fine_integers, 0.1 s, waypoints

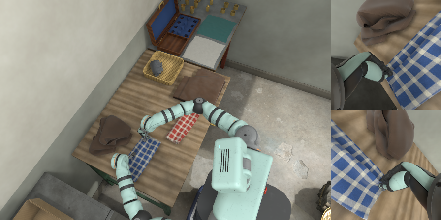R 612 -122 844, -31 4 -95, 94 -10 -32, 0, tips 13 33 105, 18 42 105, 4 38 105. L 638 94 843, -31 4 -95, -94 12 32, 0, tips 10 -38 102, 17 -34 102, 4 -43 106. Base. Camera 196 309 2148, 26 -43 -86, -89 -45 -5
61151,-12154,84390,-21484,-19264,3096,0,1320,3288,10491,1812,4228,10534,376,3842,10493,63839,9357,84278,19227,-21836,-3557,0,1044,-3809,10218,1723,-3407,10237,380,-4260,10629,0,0,0

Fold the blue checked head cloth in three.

62014,-12288,83713,-21308,-19103,3364,0,1785,6646,8619,1540,2161,9340,446,2779,9832,64669,9086,83695,19154,-21731,-3715,0,1674,-6307,8748,1409,-1820,9184,423,-3070,9895,12,59,6
